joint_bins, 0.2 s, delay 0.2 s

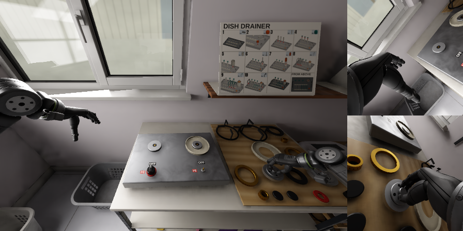R joints 61 60 -68 65 113 -61 -67, 563 -386 838, 1 1 -100, 54 84 1, 14, tips 12 26 104, 20 52 105, 5 53 105, -8 34 49, -18 34 44. L joints -67 79 95 125 87 -81 23, 387 416 1086, 0 0 -100, -100 0 0, 81, tips 13 10 103, 18 -89 104, 3 -90 105, -11 -90 102, -24 -88 86. Torso joints 687. Base. Camera 139 20 1376, 80 19 -56, 23 -97 0

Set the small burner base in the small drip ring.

140 121 114 144 118 139 154 0 128 128 128 128 128 128 128 128 128 128 129 127 128 128 128 128 128 128 128 128 127 128 255 128 128 128 128 128 128 128 128 128 128 128 128 128 128 128 127 128 128 128
